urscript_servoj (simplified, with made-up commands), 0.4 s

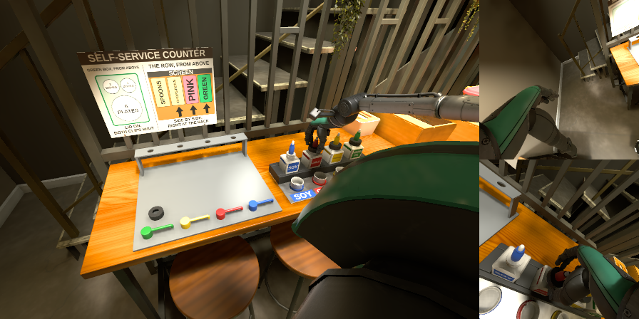R joints 59 110 -80 87 93 -35 13, 322 -704 120, -1 -1 -100, 85 -53 -1, 47, tips 15 16 125, 24 78 126, 6 77 125, -10 41 62, -21 39 56. L joints 23 118 24 99 117 -92 19, 326 375 537, 0 0 -100, -100 0 0, 96, tips 15 12 123, 21 -106 124, 4 -106 125, -13 -107 122, -28 -104 102. Torso joints 399. Base. Head -45 36. Camera 68 -62 524, 57 -57 -59, -71 -71 1
right: servoj([1.0357, 1.9191, -1.3978, 1.5141, 1.6222, -0.6132, 0.2340])
right: rq_move(130)
right: set_thumb([0.015, 0.016, 0.125])
right: set_index([0.024, 0.078, 0.126])
right: set_middle([0.006, 0.077, 0.125])
right: set_ring([-0.010, 0.041, 0.062])
right: set_little([-0.021, 0.039, 0.056])
left: servoj([0.3931, 2.0529, 0.4229, 1.7339, 2.0507, -1.6116, 0.3370])
left: rq_move(0)
left: set_thumb([0.015, 0.012, 0.123])
left: set_index([0.021, -0.106, 0.124])
left: set_middle([0.004, -0.106, 0.125])
left: set_ring([-0.013, -0.107, 0.122])
left: set_little([-0.028, -0.104, 0.102])
set_torso([0.399])
set_base([0.000, 0.000, 0.0000])
set_head([-0.7848, 0.6268])

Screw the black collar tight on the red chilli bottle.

right: servoj([1.2887, 1.8066, -1.5614, 1.2045, 2.2261, -0.8649, -0.8809])
right: rq_move(129)
right: set_index([0.023, 0.078, 0.126])
right: set_ring([-0.010, 0.041, 0.065])
right: set_little([-0.021, 0.039, 0.058])
left: servoj([0.3897, 2.0545, 0.4234, 1.7325, 2.0510, -1.6096, 0.3362])
